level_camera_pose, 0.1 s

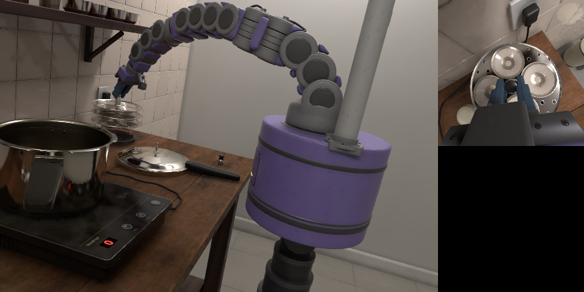R -358 261 1477, -45 83 33, 59 0 81, 22. Base. Camera 450, 5 26 96, 99 -17 0
R410565619455583533559500581022 B500500500

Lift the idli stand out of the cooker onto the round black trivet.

R410566619455582534559500581000
